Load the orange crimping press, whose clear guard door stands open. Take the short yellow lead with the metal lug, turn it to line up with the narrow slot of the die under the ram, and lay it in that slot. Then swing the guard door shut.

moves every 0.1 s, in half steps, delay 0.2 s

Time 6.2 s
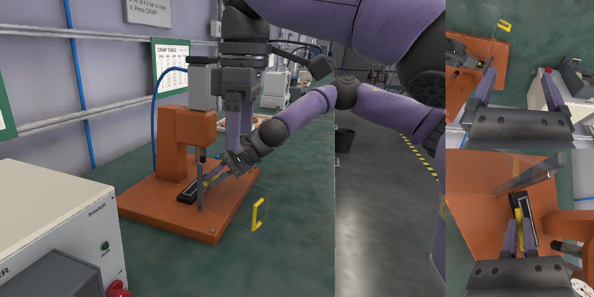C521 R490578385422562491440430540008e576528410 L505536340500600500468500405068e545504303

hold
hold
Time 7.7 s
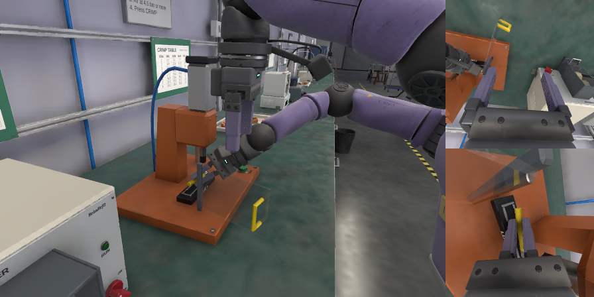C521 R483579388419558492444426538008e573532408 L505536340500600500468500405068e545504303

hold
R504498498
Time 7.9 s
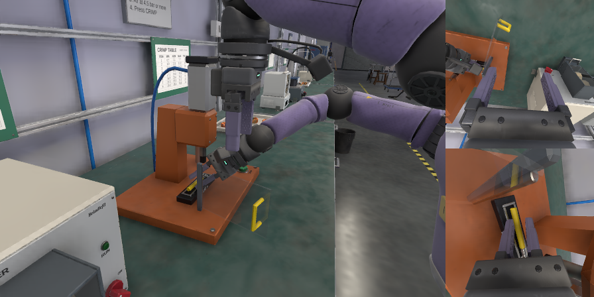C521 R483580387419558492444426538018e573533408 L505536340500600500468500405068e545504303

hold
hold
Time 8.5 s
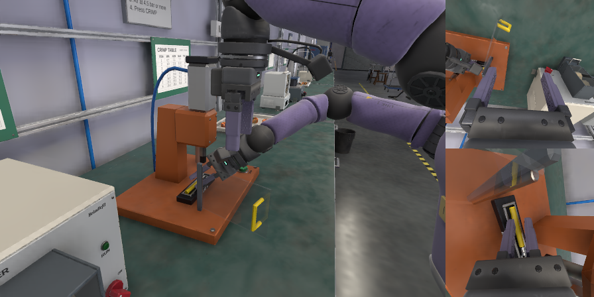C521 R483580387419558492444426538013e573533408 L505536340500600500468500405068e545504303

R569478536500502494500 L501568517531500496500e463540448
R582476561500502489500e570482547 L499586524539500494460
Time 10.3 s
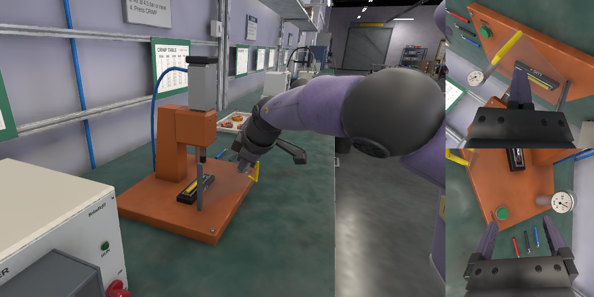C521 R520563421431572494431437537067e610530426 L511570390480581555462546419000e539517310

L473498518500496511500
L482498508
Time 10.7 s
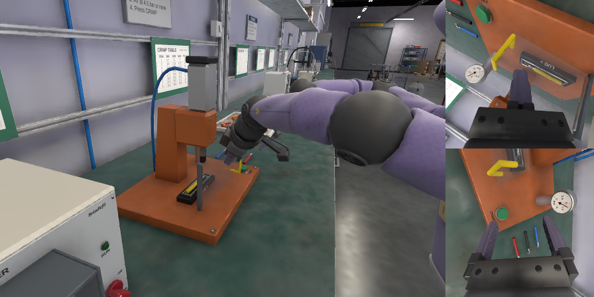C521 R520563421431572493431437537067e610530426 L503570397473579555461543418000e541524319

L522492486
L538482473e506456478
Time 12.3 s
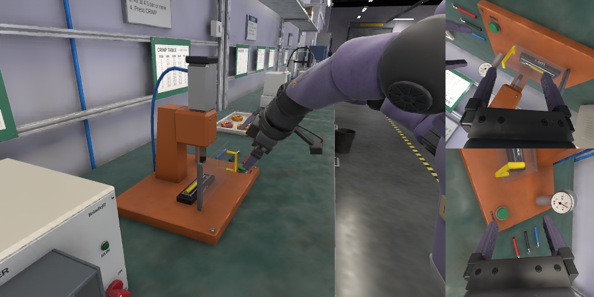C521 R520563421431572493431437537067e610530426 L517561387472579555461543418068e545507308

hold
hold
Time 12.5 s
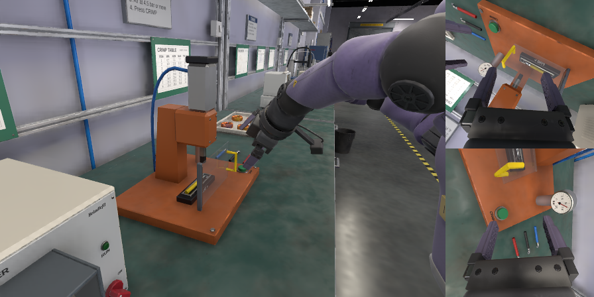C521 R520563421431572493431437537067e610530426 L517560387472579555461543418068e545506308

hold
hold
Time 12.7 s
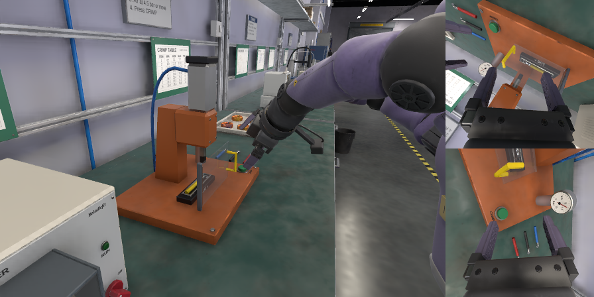C521 R520563421431572493431437537067e610530426 L517560387472579555461543418068e545506308

hold
hold
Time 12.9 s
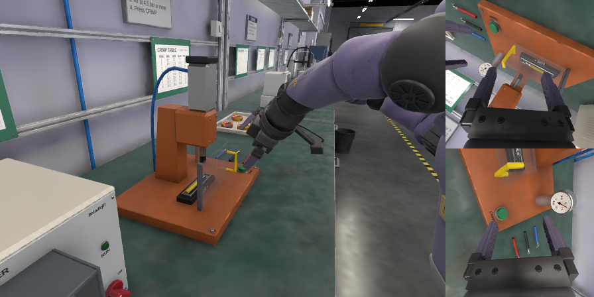C521 R520563421431572493431437537067e610530426 L517560387472579555461543418068e545506308

hold
hold
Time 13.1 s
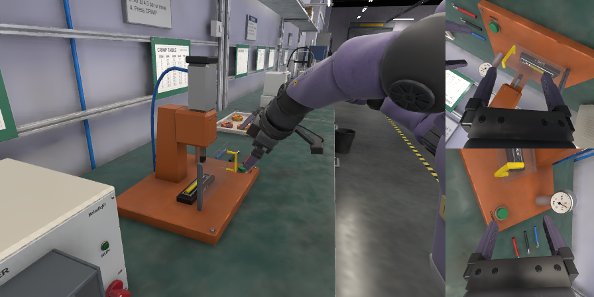C521 R520563421431572493431437537067e610530426 L517560387472579555461543418068e545506308

hold
hold
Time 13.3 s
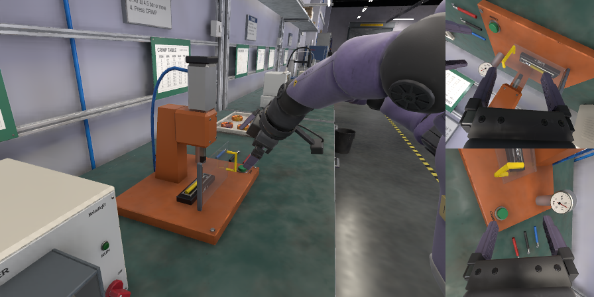C521 R520563421431572493431437537067e610530426 L517560387472579555461543418068e545506308

done
